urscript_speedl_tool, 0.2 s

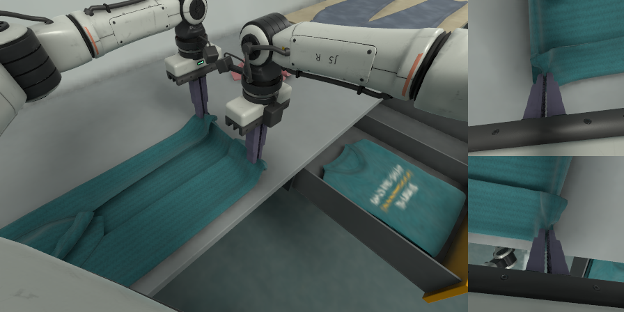R 47 401 353, 0 100 0, 74 0 67, 5. L -91 400 514, 0 100 1, -75 1 -67, 4. Base. Head 20 49. Camera 621, 0 75 66, 100 0 0

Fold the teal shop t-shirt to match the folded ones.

speedl(in_tool([0.002, -0.037, -0.030, 0.00, 0.00, 0.10]), a=5) # right
rq_move(246) # right
speedl(in_tool([-0.003, 0.028, -0.024, 0.00, 0.00, 0.09]), a=5) # left
rq_move(247) # left
set_base([0.000, 0.000, 0.00])
set_head([0.00, 0.00])
